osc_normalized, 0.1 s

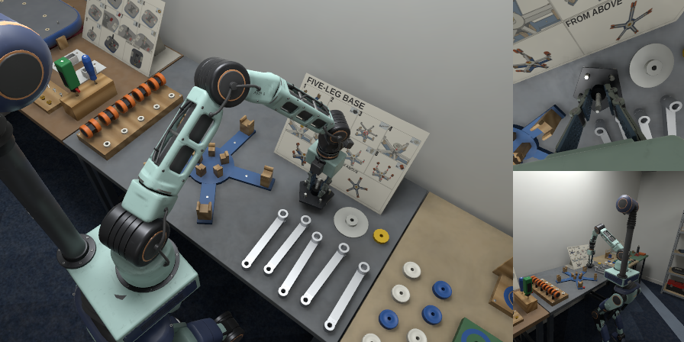R 575 -84 70, 0 0 -100, 10 -99 -1, 29. Base. Camera -66 -431 1091, 43 41 -80, 73 -68 4

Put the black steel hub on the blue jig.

[-0.047, 0.086, 0.105, -0.011, -0.010, -0.015, 1.00, 0.000, 0.000, 0.000]
